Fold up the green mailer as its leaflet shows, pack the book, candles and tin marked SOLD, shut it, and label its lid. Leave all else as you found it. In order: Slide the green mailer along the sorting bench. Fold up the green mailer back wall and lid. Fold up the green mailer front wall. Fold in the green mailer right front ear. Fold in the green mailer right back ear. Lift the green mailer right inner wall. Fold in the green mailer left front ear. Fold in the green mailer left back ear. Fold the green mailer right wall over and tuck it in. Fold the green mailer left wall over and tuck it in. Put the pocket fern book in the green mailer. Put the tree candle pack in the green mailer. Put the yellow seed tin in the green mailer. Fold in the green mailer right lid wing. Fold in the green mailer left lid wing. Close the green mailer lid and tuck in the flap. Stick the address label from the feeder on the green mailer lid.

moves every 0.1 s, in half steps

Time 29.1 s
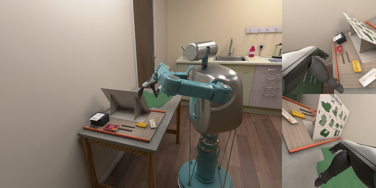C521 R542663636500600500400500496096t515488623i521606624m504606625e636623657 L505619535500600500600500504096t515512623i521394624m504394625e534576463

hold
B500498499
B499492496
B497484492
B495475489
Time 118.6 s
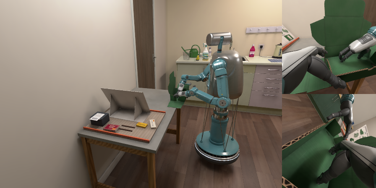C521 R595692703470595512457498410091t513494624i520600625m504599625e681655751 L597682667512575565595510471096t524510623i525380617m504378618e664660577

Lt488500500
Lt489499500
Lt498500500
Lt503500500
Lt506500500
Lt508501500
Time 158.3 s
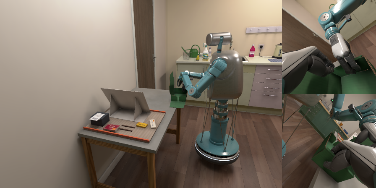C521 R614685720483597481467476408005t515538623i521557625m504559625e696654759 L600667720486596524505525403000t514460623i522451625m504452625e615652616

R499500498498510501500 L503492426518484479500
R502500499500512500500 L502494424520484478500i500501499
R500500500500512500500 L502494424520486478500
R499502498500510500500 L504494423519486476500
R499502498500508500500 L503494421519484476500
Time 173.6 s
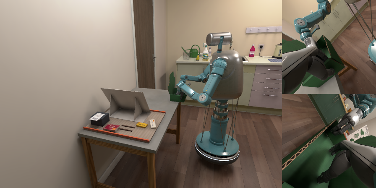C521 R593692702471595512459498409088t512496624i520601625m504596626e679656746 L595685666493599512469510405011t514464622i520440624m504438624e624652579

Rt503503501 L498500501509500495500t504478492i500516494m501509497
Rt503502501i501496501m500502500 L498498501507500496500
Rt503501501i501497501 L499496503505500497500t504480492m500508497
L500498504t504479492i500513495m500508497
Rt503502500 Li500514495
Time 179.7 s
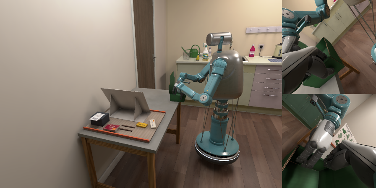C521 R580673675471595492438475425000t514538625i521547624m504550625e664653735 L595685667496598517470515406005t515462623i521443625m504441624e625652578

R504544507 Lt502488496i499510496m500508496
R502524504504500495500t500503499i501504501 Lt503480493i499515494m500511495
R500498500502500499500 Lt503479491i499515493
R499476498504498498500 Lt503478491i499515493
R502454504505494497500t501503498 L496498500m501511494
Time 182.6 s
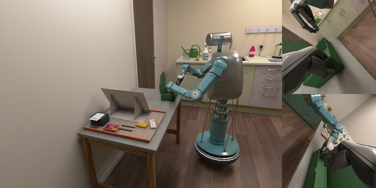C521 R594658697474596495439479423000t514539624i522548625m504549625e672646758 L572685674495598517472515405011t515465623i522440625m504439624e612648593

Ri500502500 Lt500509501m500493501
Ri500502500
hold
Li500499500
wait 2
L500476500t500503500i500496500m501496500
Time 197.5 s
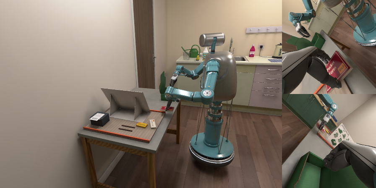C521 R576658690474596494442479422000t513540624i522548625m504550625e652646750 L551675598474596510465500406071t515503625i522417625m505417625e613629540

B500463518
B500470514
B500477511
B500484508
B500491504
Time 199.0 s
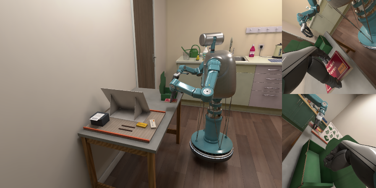C521 R586659719468593480435464433000t513540624i522548625m504550625e675645778 L563668626473596508469499405071t515503625i522417625m505417625e619632557

R539506606474524507500 L525474605
R536506601474524507500e606466527 L524478608
R532506589474522507500 L519486608502502499500
R526508570474522507500i501502500 L517496607
R521506552474524507500 L516502610
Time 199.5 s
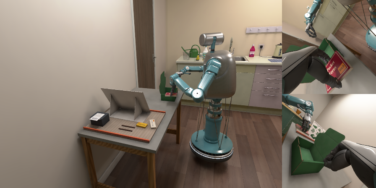C521 R595660745455583465426444462000t513540624i522548625m504550625e702637785 L569664658474596508469500405071t515503625i522417625m505417625e608641574

R519506540473524505500 L516506610e471534595
R514506531474522507500i500503500 L514508611
R512508527474522507500i500503500 L514510611501502502500
R513508525474524507500 L512510611
R514506522474524507500i500502500 L514510611
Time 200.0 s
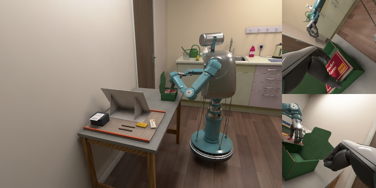C521 R598661753442570458425434494000t513540624i522548625m504550625e714642775 L572667688474596509468500405071t515503625i522417625m505417625e601647600

R512506518474522507500 L514514606
R507504512484514504500 L508528582
R502502504 L503546555502502499500
Ri501502500 L496562527
L496574509
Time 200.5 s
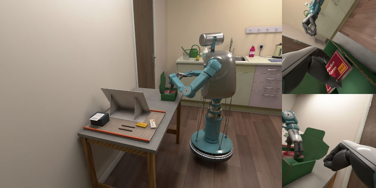C521 R599661755437564456427432506000t513540624i522548625m504550625e717647768 L573678704474596509467500406071t515503625i522417625m505417625e601649615

Ri501503500 L494572501
Ri500503500 L496564500
Ri500503500 L497546499
L500530500t503471501i498525496
L500512500
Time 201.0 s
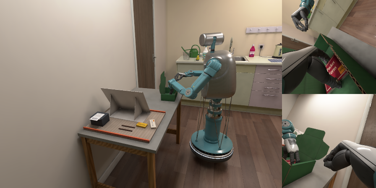C521 R599661755437564456427432506000t513540624i522548625m504550625e717647768 L572690704474596510467501406072t515504625i521417625m505417625e605652615

Ri501502500 L499508498
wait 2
Ri500503500 L500500500500500500500
Ri500503500
Ri500503500
hold
L500500500
Ri501502500
hold
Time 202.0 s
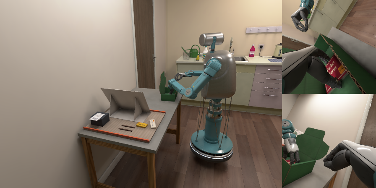C521 R599661755437564456427432506000t513540624i522548625m504550625e717647768 L572690704474596510467501406072t516505625i521417625m504417625e605652615

hold
Ri500503500 Lt502472501i499522497
Ri500503500 Lt501487501i499511499m500501500
Ri500503500 Lt500501500i500501500m500499500
Li500499500
Lt500501500i500498500m500498500
Lt500501500i500498500m500497500
Lt500502500i500497500m500496500
Lt500504499i500491500m500490500
Li500489500m500489500
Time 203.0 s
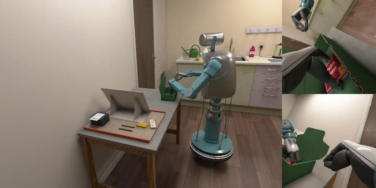C521 R599661755437564456427432506000t513540624i522548625m504550625e717647768 L572690704474596510467501406085t515509624i521409626m504409625e605652615

Rt501503499 Lt500501500
Lt500498501
Lt500496501
Lt500495501m500499501
Lt500496501
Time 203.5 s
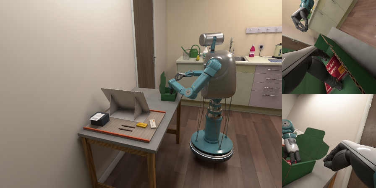C521 R599661755437564456427432506000t513540623i522548625m504550625e717647768 L572690704474596510467501406088t515506625i521403626m504403625e605652615

Lt500497500
hold
Lt500501500i500501500
L501480497497498499500t500496500i500506500m500506500
L502450495t500490500i500509500m500510500
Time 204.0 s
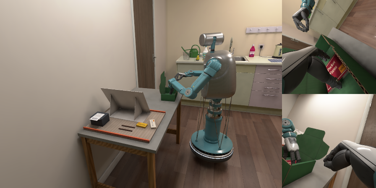C521 R599661755437564456427432506000t513540623i522548625m504550625e717647768 L572687704474596509468500405081t515503625i521407626m504406626e605651615

L502422492497498499500i500504500m500505500
L504404486t500493499i500504500m500505500
L495422466501490497500t500498500
L483458439503474496500m500502500
L473486417503466496500t500501500i501500500
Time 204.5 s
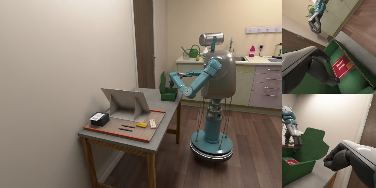C521 R599661755437564456427432506000t513540623i522548625m504550625e717647768 L570670694475597506480501402067t516494625i521412626m504412626e600648609

L469496408504464495500t500498500i500501500m500501500
L468500406503464494500t500492500i500505500m500503499
L467502404503462494500t500487499i500508500m500505499
Ri501502500 L467502404503462496500t500502500i500499500m500499500e534502432
L467502404503464496500e536500435
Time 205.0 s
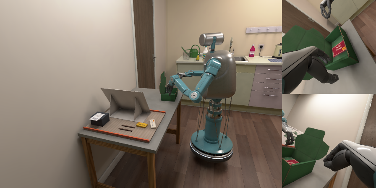C521 R599661755437564456427432506000t513540623i522548625m504550625e717647768 L563670671477597502511505401054t516486625i521418626m504415625e608649589

L468502406503464496500m500497500
Ri500503500 L467502404502462495500
Ri500503500 L467500404503462494500
Ri500503500 L466500407504464495500
L465502405503464496500
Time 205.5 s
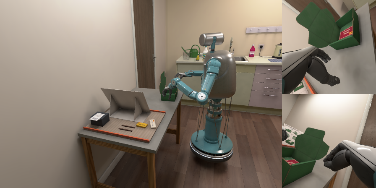C521 R599661755437564456427432506000t513540623i522548625m504550625e717647768 L554670642482598498547507412066t515494625i521413626m504412625e617646573

Ri501503500 L463502406503462496500
Ri501503500 L460500408502462495500e522490470
Ri501503500 L455500408502464495500e517490477
Ri500503500 L453500407503464496500e512490480
Ri500503500 L451500408503462496500
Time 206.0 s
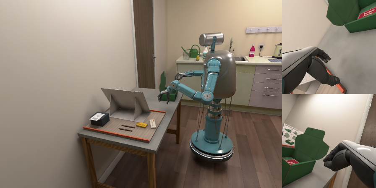C521 R599661755437564456427432506000t513540623i522548625m504550625e717647768 L542670617488599496574507433066t515494625i521413626m504412625e623643564

Ri500503500 L449502409503462496500
Ri501502500 L447502410503464496500
Ri501502500 L448502412503464494500
L448500412503462494500
Ri500503500 L447498410503462496500
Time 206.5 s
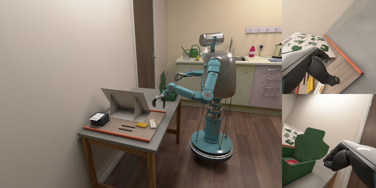C521 R599661755437564456427432506000t513540623i522548625m504550625e717647768 L530670595494600497592504460066t515494625i521413626m504412625e620640562

Ri500503500 L449500409501464497500
Ri500503500 L447500410503464496500
L447500410503462496500
L449500414503464496500
L454500418503466496500
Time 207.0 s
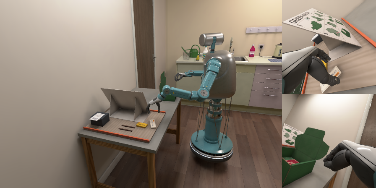C521 R599661755437564456427432506000t513540623i522548625m504550625e717647768 L516670569499600499600501496066t515494625i521413626m504412625e612635564

Ri501503500 L466500441501476497500
Ri501503500 L482500471499488498500
Ri501503500 L493500490498496501500
Ri500503500
Ri500503500
Ri500503500
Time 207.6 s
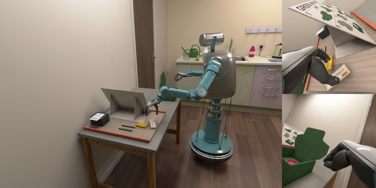C521 R599661755437564456427432506000t513540623i522548625m504550625e717647768 L512670562500600499600500505066t515494625i521413626m504412625e607633565

L500502500
L503524501
L504554503500498500500
L504572503
L504574503502498499500
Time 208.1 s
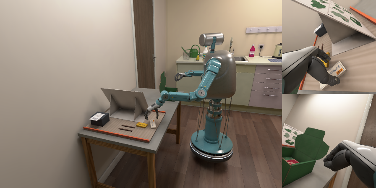C521 R599661755437564456427432506000t513540623i522548625m504550625e717647768 L513682563500600499600500506066t515494625i521413626m504412625e608636567

L503560501
L502538499
L500518500
Ri501503500
Ri501503500
Ri501503500
Ri500503500 L500500500
Ri500503500
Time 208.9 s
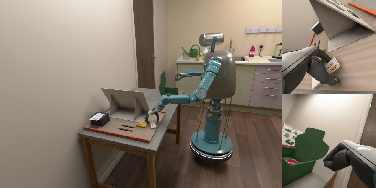C521 R599661755437564456427432506000t513540623i522548625m504550625e717647768 L513689563500600500600500506066t515494625i521413626m504413625e608638570

Ri500503500 Lt500498500i500503500m500504501
Lt500497500i500504500m500505501
Ri501502500 Li500504500m500505500
Lt500497500i500504500m500505500
Ri501503500 Lt500497500i500505500m500505500
Ri500503500 Li500505500m500505500
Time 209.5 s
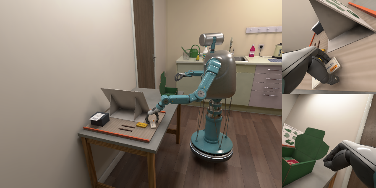C521 R599661755437564456427432506000t513540623i522548625m504550625e717647768 L513689563500600500600500506055t516490625i521420626m504419626e609638570

Ri500503500 Lt499497500i500505500m500505500
Ri500503500 Lt499497500i500505500m500506500
Ri501503500 Lt500496500i500505500m500506500
Ri501503500 Li500506500m500506500
Ri501503500 Lt500496500i500506500m500506500
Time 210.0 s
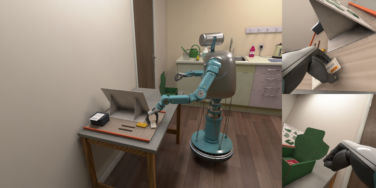C521 R599661755437564456427432506000t513540623i522548625m504550625e717647768 L513689563500600500600500506044t515486625i521427626m504426626e609638570

Ri500503500 Lt500495500i500506500m500506500
Ri500503500 Lt500495500i500506500m500506500
Ri500503500 Lt500497499i500502499m500502499
Ri501503500 Lt501487498i500508498m500504498
Ri501503500 Lt502477495i500513496m500507497
Ri501503500 Lt502472493i499517495m500509497
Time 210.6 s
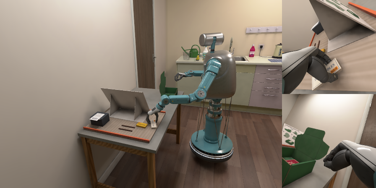C521 R599661755437564456427432506000t513540623i522548625m504550625e717647768 L513689563500600500600500506037t516482624i521431625m504430625e609638570

Ri500503500
Ri500503500 Lt502473493i499519494m500511496
Ri500503500
hold
L500496500
L500482500
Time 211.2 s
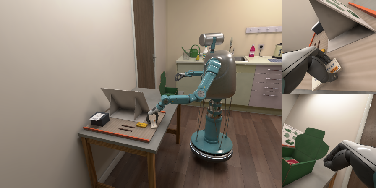C521 R599661755437564456427432506000t513540623i522548625m504550625e717647768 L513689563501600500600499506036t516482624i521431625m504430625e609638570

L502464504
L507442517500502500500
Ri501503500 L516436539500504500500
Ri501503500 L532456567500506500500
Ri501503500 L543482593500508500500
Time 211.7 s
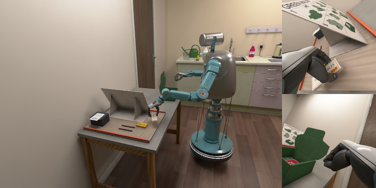C521 R599661755437564456427432506000t513540623i522548625m504550625e717647768 L517676571500600500600500504036t516482624i521431625m504430625e612638566

Ri500503500 L547494604500510500500
Ri500503500 L547492604500510500500
Ri500503500 L547492604502510499500
L547492604502510499500
L549494603501510497500t501473493m500510497
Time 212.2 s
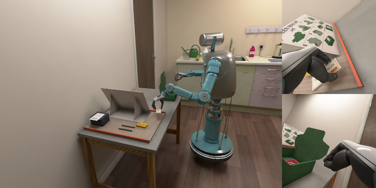C521 R599661755437564456427432506000t513540623i522548625m504550625e717647768 L529674599500600500600500495036t516482624i521431625m504430625e618645570

L547494604499510498500
Ri501503500 L546492602500510500500
Ri501503500 L546492602502510499500
Ri501503500 L546492602502510499500
Ri501503500 L547492604500508500500
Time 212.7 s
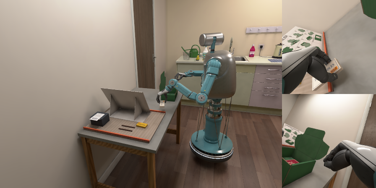C521 R599661755437564456427432506000t513540623i522548625m504550625e717647768 L541672627500600500599500486036t515482624i521431625m504430625e617651580

Ri500503500 L547494604500508500500
Ri500503500 L547494604502510499500
Ri500503500 L546492602502510499500
L546492602500510500500
Ri501502500 L547494604500510500500
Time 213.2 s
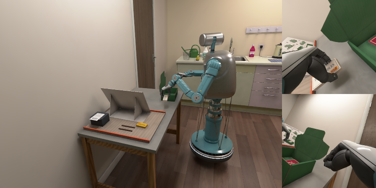C521 R599661755437564456427432506000t513540623i522548625m504550625e717647768 L552671652500600500598500479036t515482624i521431625m504430625e615656597

L545494605500508500500
Ri501503500 L543494606499506498500
Ri500503500 L543494606502506499500e476486565
Ri500503500 L543496606502506499500e457472550
Ri500503500 L542498603500504500500e457468555
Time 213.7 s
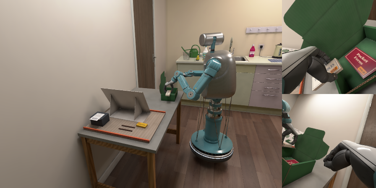C521 R599661755437564456427432506000t513540623i522548625m504550625e717647768 L565669684500600500596500472036t515482624i521431625m504430625e609655615

Ri501503500 L540498604500504500500e478476573
Ri501503500 L539498602502506499500
Ri501503500 L536506592502506499500
Ri500503500 L528522573e502484551
Ri500503500 L512546543e495490516
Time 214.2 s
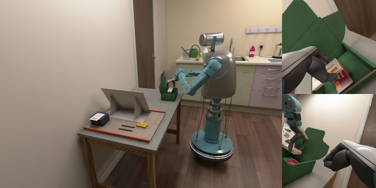C521 R599661755437564456427432506000t513540623i522548625m504550625e717647768 L575671709500600500595500468036t515482624i521431625m504430625e607650633

Ri500503500 L498564517e503504496
Ri501503500 L493570504e510512490
Ri501503500 L494562501
Ri501503500 L497544499
Ri500503500 L500526500
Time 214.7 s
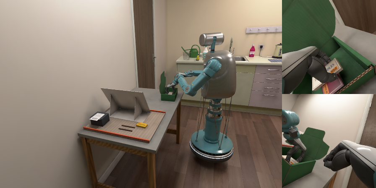C521 R599661755437564456427432506000t513540623i522548625m504550625e717647768 L574687712500600500595500468036t515482624i521431625m504430625e609651632

Ri500503500 L500510500
Ri500503500
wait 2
L500502500t500482496i500512497m501507498
Ri501503500 Lt500496500i500503500m500502500
Ri501503500 Lt500501500i500499500m500499500
Ri501503500 Lt500501500i500498500m500498500
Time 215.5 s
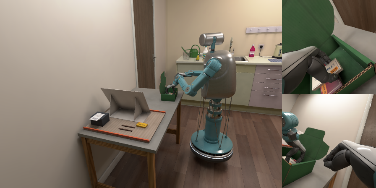C521 R599661755437564456427432506000t513540623i522548625m504550625e717647768 L574688712500600500595500468038t515484625i521431626m504430626e610652632

Ri500503500 Lt500501500i500498500m500497500
Ri500503500 Lt500502500i500497500m500497500
Ri500503500 Lt500504500i500492500m500492500
Lt500503500i500491500m500492500
Li500492500m500493500
Ri501503500 Lt500499500m500495500
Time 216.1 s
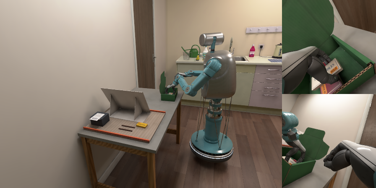C521 R599661755437564456427432506000t513540623i522548625m504550625e717647768 L574688712500600500595500468051t515488625i521421625m504421625e610652632

Ri501503500 Lt500497500
Ri501503500 Lt500495500i500502500m500501500
Ri500503500 Lt501490499i500506499m500504500
Ri500503500 Lt501486498i500510499m500506499
Ri500503500 Lt501487498i500509499m500505499
